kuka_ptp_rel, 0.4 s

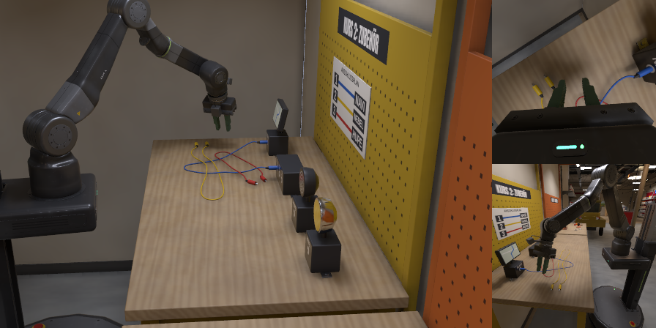R joints -32 49 69 12 44 -33, 627 322 84, 19 29 -94, 84 -54 0, 30. Torso joints 475. Base. Camera 252 -1690 744, 21 91 -37, 98 -22 1

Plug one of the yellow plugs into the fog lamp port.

PTP_REL {A1 -2.04, A2 0.49, A3 0.75, A4 7.12, A5 4.08, A6 -24.85}
